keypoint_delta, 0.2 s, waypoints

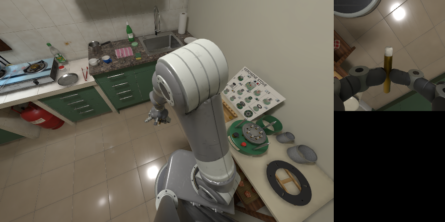R -49 733 381, -3 100 1, -96 -3 29, 4, tips 0 -17 158, 30 102 174, 0 10 160, -30 94 176. Base. Camera 1709, 0 84 54, 100 0 0

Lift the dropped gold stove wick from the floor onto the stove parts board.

R500499500496501502505501500t500505498i500506496m500492496r500500500 B500500426
